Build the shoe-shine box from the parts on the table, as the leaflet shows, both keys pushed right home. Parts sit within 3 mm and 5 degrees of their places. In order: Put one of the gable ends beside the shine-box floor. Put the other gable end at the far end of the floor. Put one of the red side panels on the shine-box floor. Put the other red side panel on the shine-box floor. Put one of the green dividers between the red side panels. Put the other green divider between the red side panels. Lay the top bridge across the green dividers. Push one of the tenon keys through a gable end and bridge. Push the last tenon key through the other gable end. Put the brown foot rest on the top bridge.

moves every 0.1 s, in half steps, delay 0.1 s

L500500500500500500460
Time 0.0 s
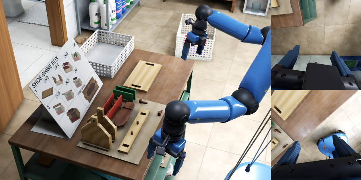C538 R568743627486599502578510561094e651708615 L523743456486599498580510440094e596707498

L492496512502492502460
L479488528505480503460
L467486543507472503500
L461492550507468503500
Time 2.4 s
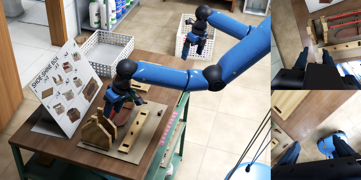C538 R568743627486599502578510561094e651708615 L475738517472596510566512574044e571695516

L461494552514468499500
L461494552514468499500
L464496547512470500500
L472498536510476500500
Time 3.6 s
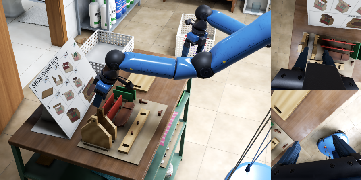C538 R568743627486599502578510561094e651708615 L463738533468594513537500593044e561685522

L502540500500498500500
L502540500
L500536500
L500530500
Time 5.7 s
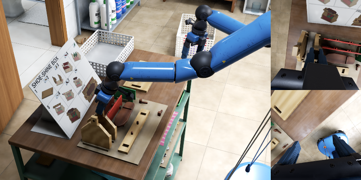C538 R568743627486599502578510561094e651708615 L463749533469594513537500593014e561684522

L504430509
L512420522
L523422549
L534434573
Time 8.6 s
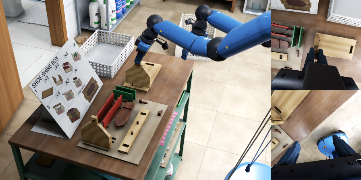C538 R568743627486599502578510561094e651708615 L502745619468594512536500593014e582691560

L489508530500498502500
L491508530
L495510519
L497512507
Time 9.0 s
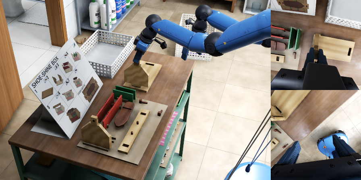C538 R568743627486599502578510561094e651708615 L500747623467594512535500594014e580687564

L498512500
hold
hold
L502498500
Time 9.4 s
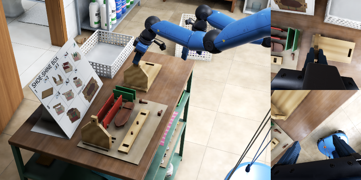C538 R568743627486599502578510561094e651708615 L500749624468594512535500594014e579686565

hold
hold
hold
hold
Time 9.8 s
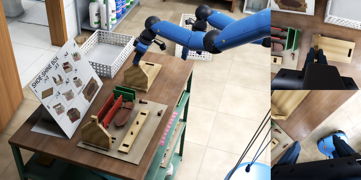C538 R568743627486599502578510561094e651708615 L500749625468594512535500594014e579686565

hold
hold
L500506500
L500514500
L502510498
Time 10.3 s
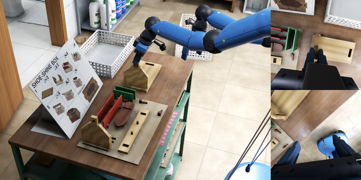C538 R568743627486599502578510561094e651708615 L500751625468594512535500594014e579685565

hold
hold
hold
L500502500500500500516
hold
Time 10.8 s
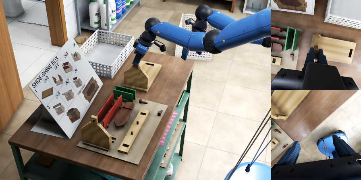C538 R568743627486599502578510561094e651708615 L500751624467594512535500594014e579686565

hold
hold
hold
hold
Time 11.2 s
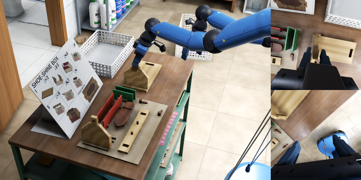C538 R568743627486599502578510561094e651708615 L500752624468594512535500594030e578685565

L502498500
hold
hold
hold
R529500511503506504500 L500476500
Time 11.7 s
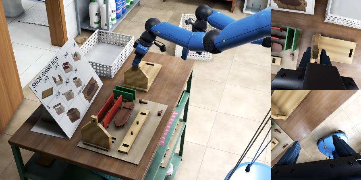C538 R568742627486599502578510561094e651708615 L500752624468594512535500594030e579686565

R559500523504512509500 L500452500
R579498530504516511500 L502438500
R588498534507516513500 L502432500
R590500534507516513500 L502432500
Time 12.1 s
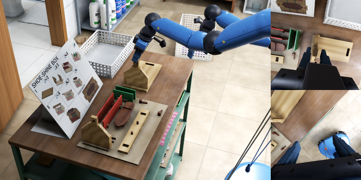C538 R578742631481598505582513555094e663713614 L500743624468594512535500594030e579687564

R588500534507518513500 L500442500
R586500535505518513500 L498468500
R586500533505516513500 L498490500
R586500533505516513500
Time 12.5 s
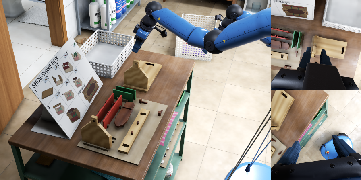C538 R598742639472595513587520545094e685717611 L500731624467594512535500594030e579686565

R584498533505516513500
R572498527504514511500
R555498520503510507500
R529500511501506504500
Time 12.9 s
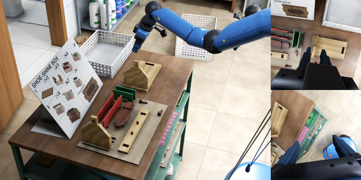C538 R615742646464591519589528536094e704716602 L500731624468594512535500594030e579686565

hold
hold
hold
hold
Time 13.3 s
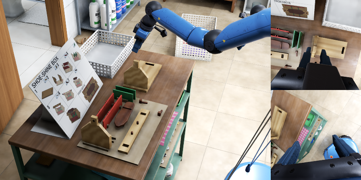C538 R619742648463591520590530533094e707715600 L500732624468594512535500594030e579686565

hold
hold
R502500500
R502500500
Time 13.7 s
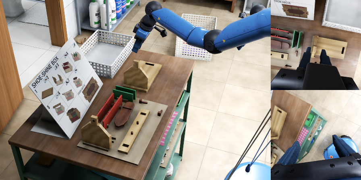C538 R619742648463591520590530533094e707715600 L500731624467594512535500594030e579686565

hold
hold
hold
B501500500
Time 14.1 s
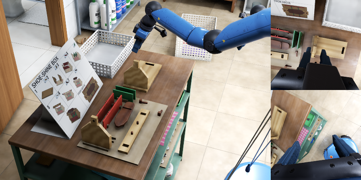C538 R619742648463591520590529533094e707715600 L500732624468594512535500594030e579686565

B505501500
B510501500
B515502500
B520502500
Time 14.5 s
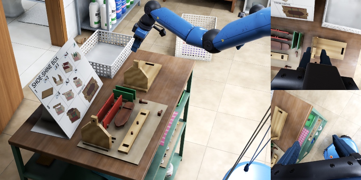C538 R617742649463590520590530533094e705715601 L498731625467594512535500594030e577686566

B525503500
B528503500
B530504500
B532504500
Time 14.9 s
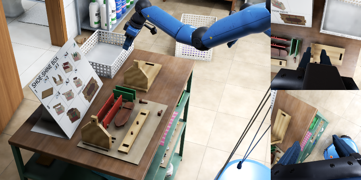C538 R607742654463591520590529533094e696715605 L487732631467594512535500594030e568686571

B533504500
B534504500
B533504500
B532504500
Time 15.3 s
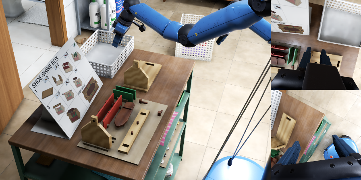C538 R593742661463591520590530533094e683715612 L474731638467594512535500594030e555686577

B530504500
B527504500
B523503500
B519502500
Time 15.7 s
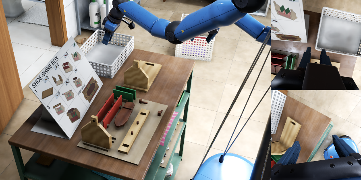C538 R582742667463591520590529533094e671715618 L462732643468594512535500594030e543686583

B514501500
B509501500
hold
hold
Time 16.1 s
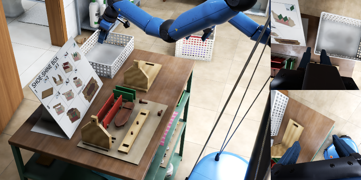C538 R577742669463591520590529533094e665715621 L457732646468594512535500594030e537686586

hold
hold
hold
hold
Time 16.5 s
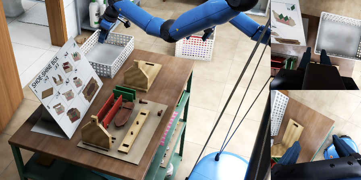C538 R578742669463591520590530533094e665715621 L458731646467594512535500594030e537686586

L498498468500488498524
L499494431501476494500
L501496408500470492500
L502500400501466494500
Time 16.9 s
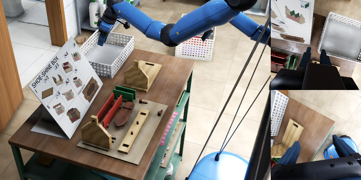C538 R577742669463591520590529533094e665715621 L458731636469595509524499597030e537689583

L501506396501464494500
L499508398501464494500
L500508400499464494500
L500508400497464494500
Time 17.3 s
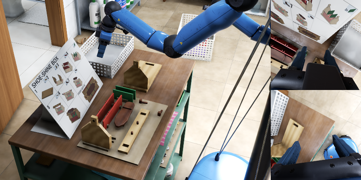C538 R577742669463591520590530533094e665715621 L458732614472596502497497600054e540696573

L499506398497464494500
L499506398499464496500
L499506396498464498500
L499506398498464498500
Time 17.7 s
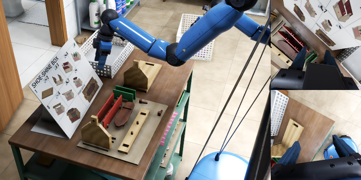C538 R577742669463591520590530533094e665715621 L458734592476597494470499595054e541700564

L501506398498464498500
L500506400496464499500
L500506400496464499500
L500504400496464501500
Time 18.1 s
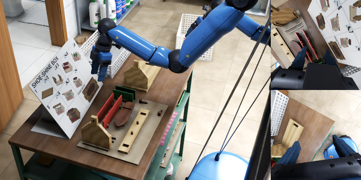C538 R577742669463591520590530533094e665715621 L458735569480597486445501583054e542703556

L501506398496466503500
L501506398494466503500
L499504398494464503500
L500504400494464503500
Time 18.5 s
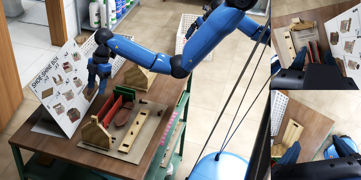C538 R577742669463591520590530533094e665715621 L458736547483596478425502566054e543705549

L500506400495464505500
L498504403495466505500
L501504416495472505500
L500502437495478505500
